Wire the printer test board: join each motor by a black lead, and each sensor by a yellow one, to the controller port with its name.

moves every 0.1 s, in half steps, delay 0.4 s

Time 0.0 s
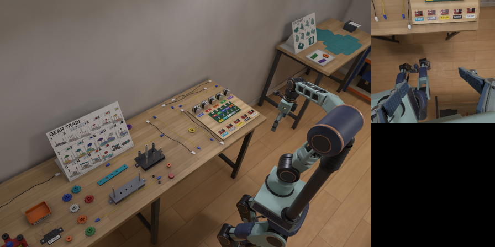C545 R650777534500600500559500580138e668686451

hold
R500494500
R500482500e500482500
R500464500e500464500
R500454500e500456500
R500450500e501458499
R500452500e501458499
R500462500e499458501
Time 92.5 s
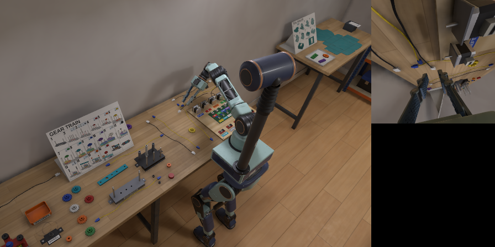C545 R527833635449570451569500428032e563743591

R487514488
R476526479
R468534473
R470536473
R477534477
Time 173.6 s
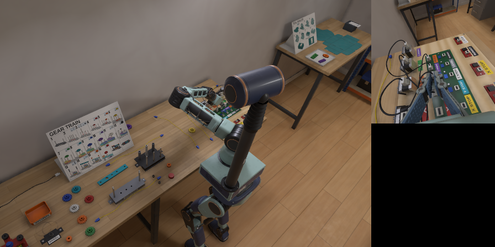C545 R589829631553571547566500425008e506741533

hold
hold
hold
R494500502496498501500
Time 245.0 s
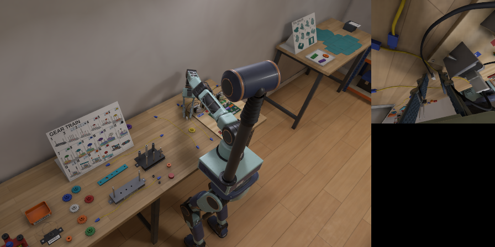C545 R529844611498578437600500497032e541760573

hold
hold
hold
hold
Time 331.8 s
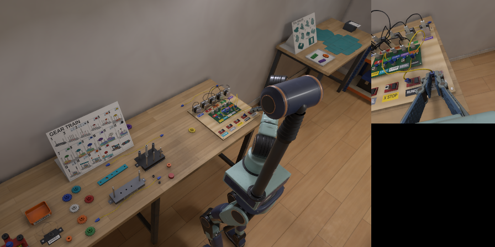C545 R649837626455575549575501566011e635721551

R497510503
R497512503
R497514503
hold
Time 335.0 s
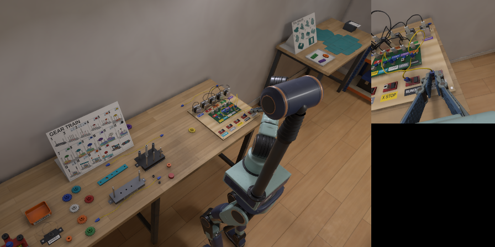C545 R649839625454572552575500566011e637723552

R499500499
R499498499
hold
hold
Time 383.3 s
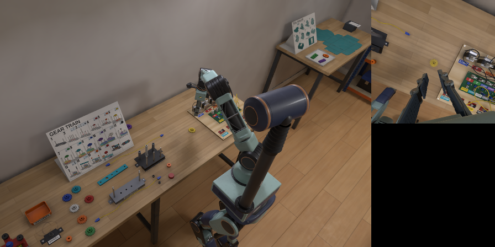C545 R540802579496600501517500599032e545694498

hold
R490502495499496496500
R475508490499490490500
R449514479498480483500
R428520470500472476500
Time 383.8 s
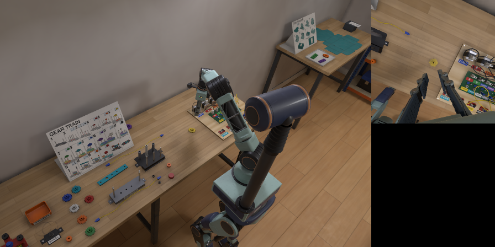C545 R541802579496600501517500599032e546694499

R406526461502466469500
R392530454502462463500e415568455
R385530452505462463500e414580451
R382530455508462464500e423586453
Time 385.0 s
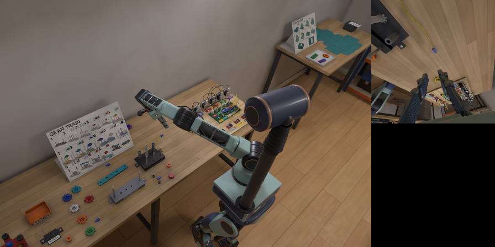C545 R488815559547585523457500590032e512731481

R504532504
R503518503
R501508501
hold
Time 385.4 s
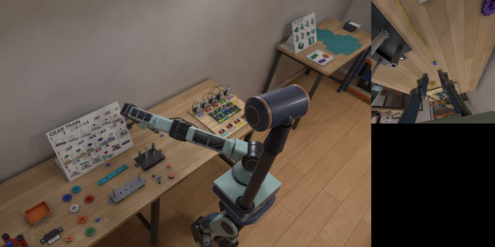C545 R476825555553578533446500584032e508748482

hold
hold
hold
R504508504501496499500
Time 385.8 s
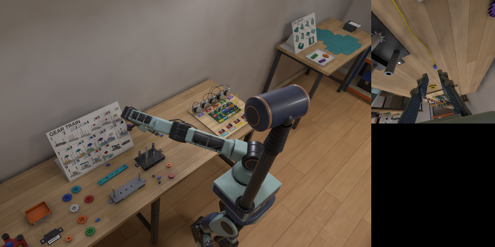C545 R477830556552578533446500584032e508751482

R512518511504492496500
R522534518508488491500
R527544524509484489500
R527546524509486489500
R520538520507490493500
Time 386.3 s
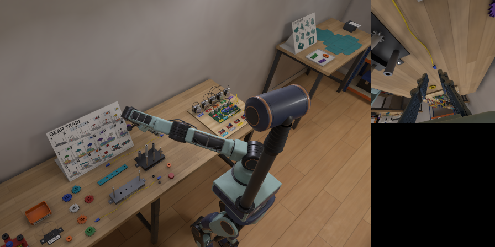C545 R477830557552578534445500584032e508750482

R513532515
R508526509
R504516504
R503512503
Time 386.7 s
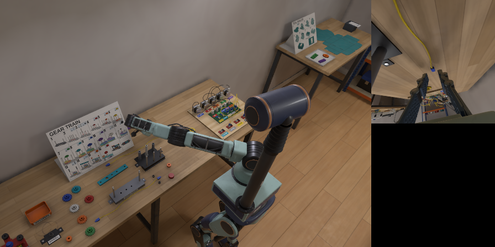C545 R482838561554572543437500578032e507754478

hold
R503512503499500501490
R503512503499500501490
R503512503500500500490
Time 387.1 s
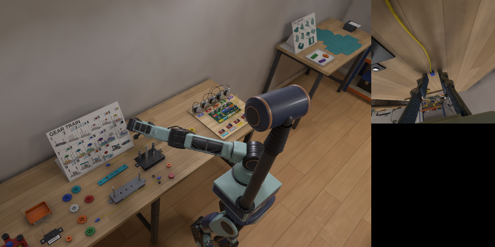C545 R484843563554571546435499576032e507758478

R503512503500500500490
R503512503499500501490
R501512501499500501483
hold
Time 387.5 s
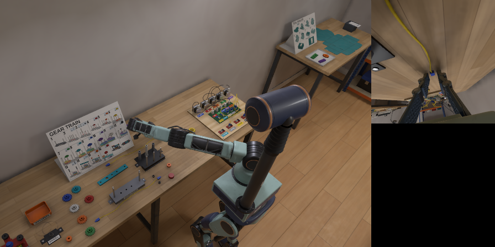C545 R484843563554571546435499576023e507757478

hold
hold
hold
hold
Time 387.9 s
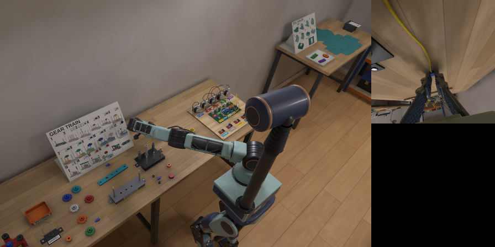C545 R485843563554570546435499576012e507758478

hold
R500502500
R497494497e498496489
R495484494499498501500
R489474491498498504500
R481466485494500508500
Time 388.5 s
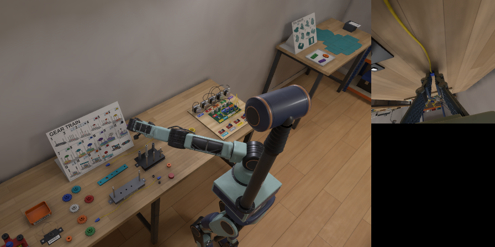C545 R485843563554570546435499576011e507758478

R474460477489502512500
R466450468485502516500
R458442462480502520500
R447432453476504527500
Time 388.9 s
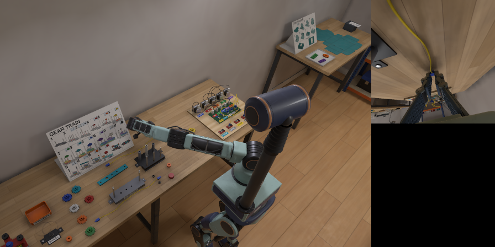C545 R483840562552572546434499575011e506755476

R442424447473504532500
R434418441469504538500
R427414436465504542500
R422412430462502545500e539422519
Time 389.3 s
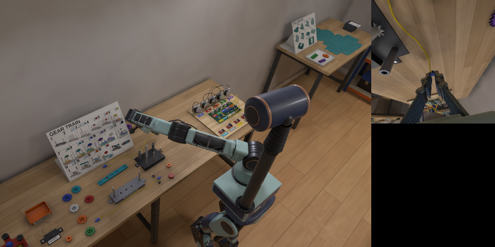C545 R476830556543582538435499576011e508742475

R421412429461502546500e541430519
R419412427460504549500e541436522
R419410430460504549500
R422410430462504547500
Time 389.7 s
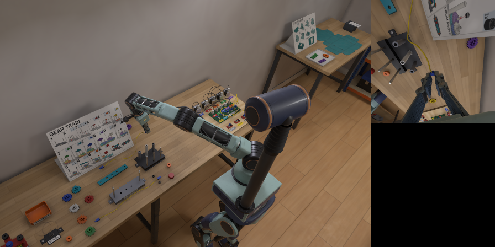C545 R462813544519597517438498578011e514722477

R422408430465504548500
R427404433468506545500
R433400439469508541500
R442400447472506535500
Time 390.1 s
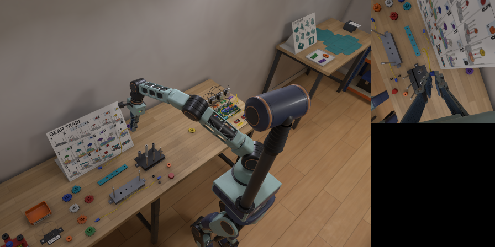C545 R445794529484598490440499580011e523708481

R455402452477506531500e527470494
R475410460483504526500e530466489
R495414467487502522500e535464491
R521424479489498515500e540462494
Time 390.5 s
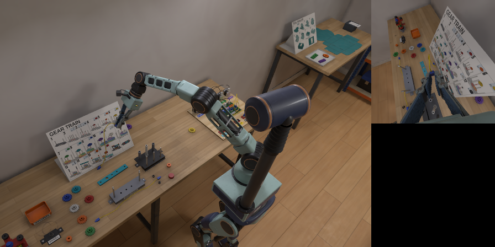C545 R427771513450580468445499583011e532698484

R541432485492496509500
R561442494496492504500
R579452499499488501500
R599464506500484500500
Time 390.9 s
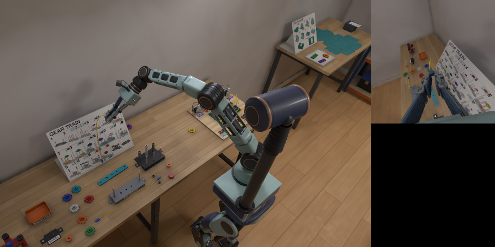C545 R423751505435566461447498585011e540690482

R616476510502480496500
R627484513503478495500
R634490518503478495500
R636492518503480495500
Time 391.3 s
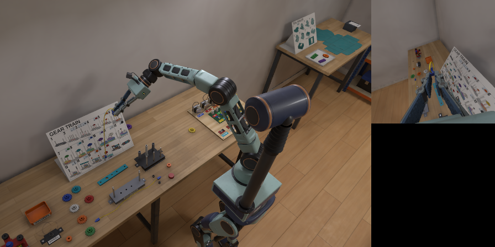C545 R435740504435562456443499582011e549683480

R638490516505482493500
R637490515505482493500
R636490518505484493500
R635492519505486493500
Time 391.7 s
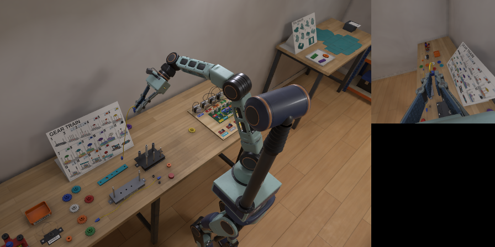C545 R465736507443564448431498573011e565675479

R635492516505488493500
R632490516505490493500
R629490516505492493500
R617492517505492493500
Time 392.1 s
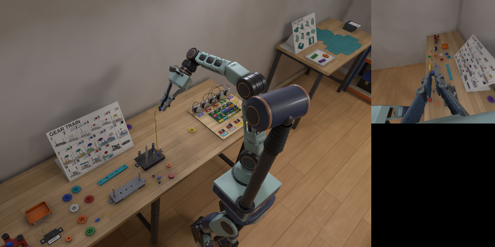C545 R490733509450567445425498566011e575671476

R604494515503492495500
R589494512503494495500
R577496512503496495500
R562496509
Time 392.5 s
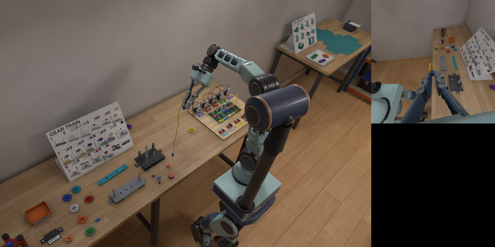C545 R518731511456570444421498561011e585668471

R546498507502496496500
R531498505
R518498505
R508498503
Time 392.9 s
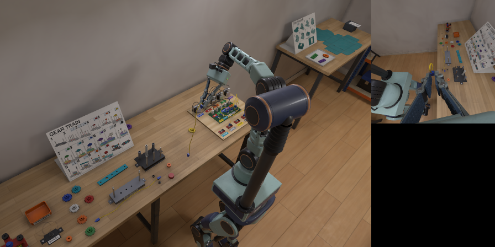C545 R540729514460573445418499558011e591667467

hold
hold
hold
hold
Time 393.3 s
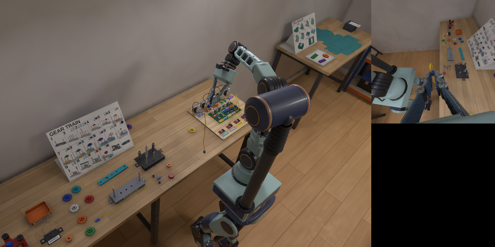C545 R545729514461574445417499556011e591667467

hold
hold
hold
hold
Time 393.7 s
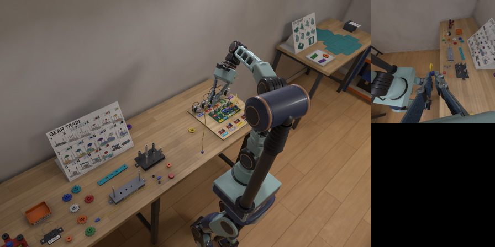C545 R546729514462574445417499556011e591667468

hold
hold
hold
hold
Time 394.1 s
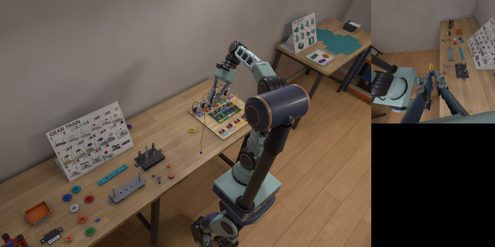C545 R546729514462574445417499556011e591667468

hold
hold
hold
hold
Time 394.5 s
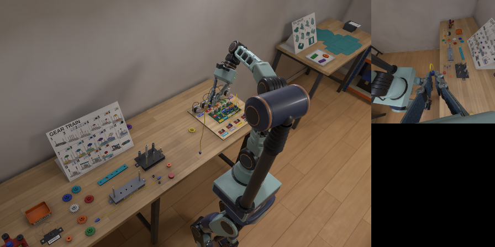C545 R546729514462574445417499556011e591667468

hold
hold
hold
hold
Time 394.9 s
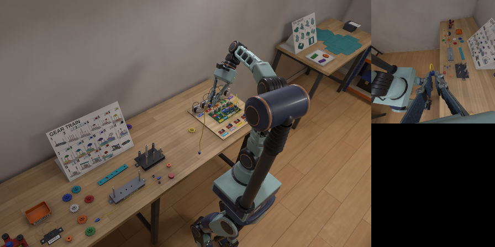C545 R546729514462574445417499556011e591667468

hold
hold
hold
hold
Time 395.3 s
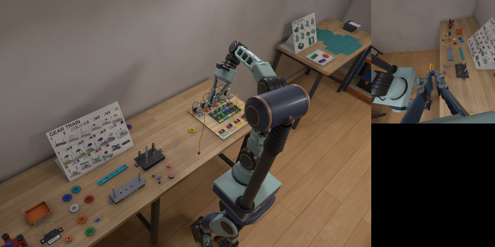C545 R546729514462574445417499556011e591667468

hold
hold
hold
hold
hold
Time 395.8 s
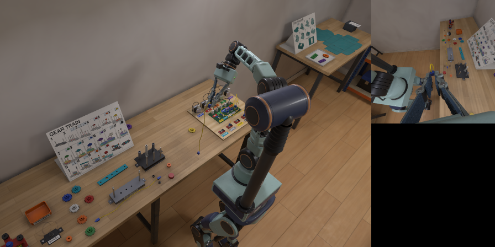C545 R546729514462574445417499556011e591667468

R497502503500502500500
R494506508
R486512515500506500500
R482518522500508500500
R483524529
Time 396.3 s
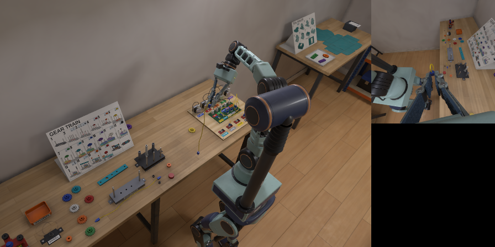C545 R546729514462574445417499556011e591667468

R487528536499502501500
R489536542499504501500
R493544544501506501500
R496558544501510501500
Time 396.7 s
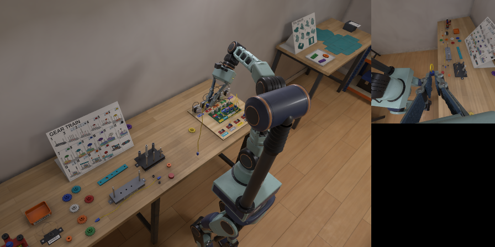C545 R543731517460574446420500559011e589668470

R500568543500516500500
R506578543500518500500
R515582541500520500500
R524582542500526500500
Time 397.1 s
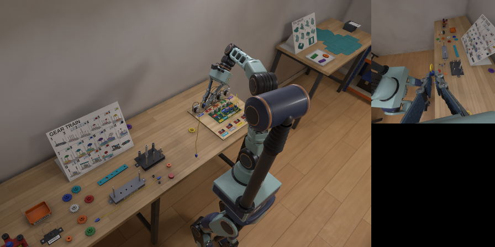C545 R541740527457573447421499562011e583670480

R534584544500530500500
R540586548500538500500
R541588549500548500500
R542586553501556499500e504512529
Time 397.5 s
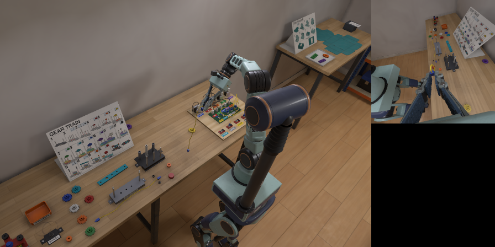C545 R543757536450572452431500572011e580674489

R545580559501558499500e503514530
R546576569500562500500
R549574579500566500500
R550568586500568500500
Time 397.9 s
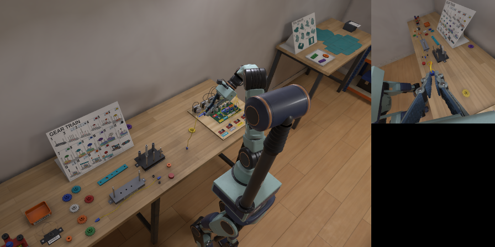C545 R551774545439572466452500588011e581676495

R550564592501568499500
R549562591501566499500
R547560586500562500500e496530538
R545558581500554500500
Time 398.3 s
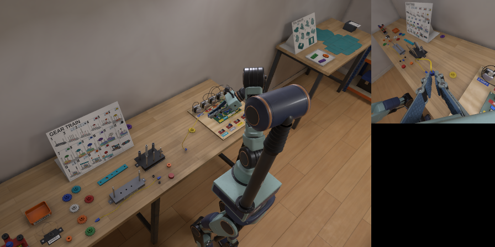C545 R561791559430571496495501600011e583681503

R541556573501546499500
R536556567503540500500
R533554561501534501500
R527550554501526501500
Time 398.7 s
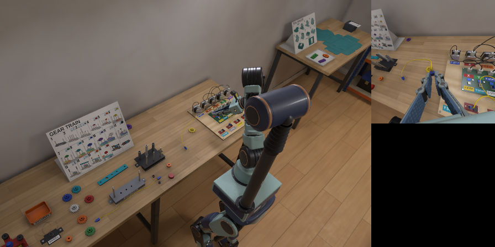C545 R574807580438571532547501588011e584689515

R523544547501520499500
R516540536501512499500
R512536529
R511528522501502501500
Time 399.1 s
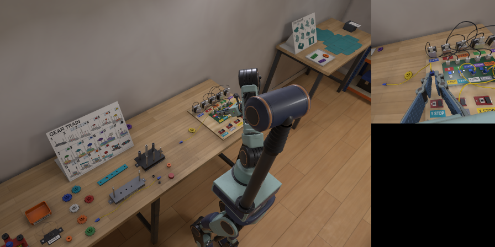C545 R583819593449571548570501572011e584698524

R510522518
R506520513
R504516510
R504510507
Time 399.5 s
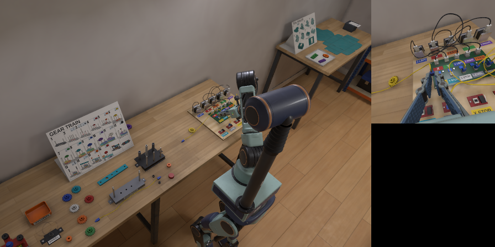C545 R587827600453571552575500567011e584704529

hold
R501502501
hold
hold
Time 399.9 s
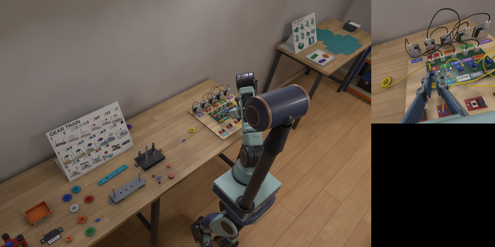C545 R589832603453571553575500566011e586708532

hold
hold
hold
hold
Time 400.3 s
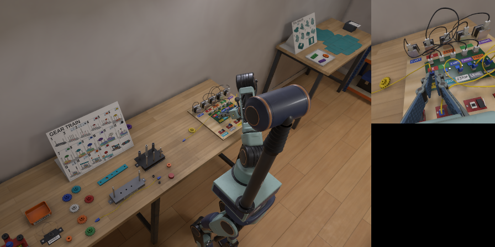C545 R589832604453571553575500566011e586709533

hold
R499512499500500497500
R499522499498500494500
R500520500
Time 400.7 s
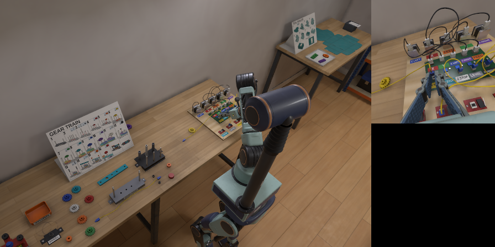C545 R589832604453571553575500566011e586709533

R500512500
R500508500
R500506500
R501508499
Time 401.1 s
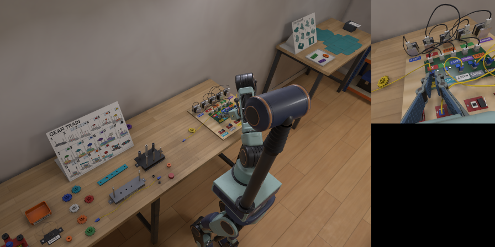C545 R589835603455572552575499566011e585710534

R501510499
R501512499
R501514499
R501514499
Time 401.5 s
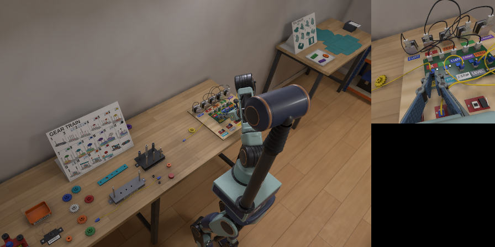C545 R589836604455572552575499566011e585712534

hold
hold
hold
hold
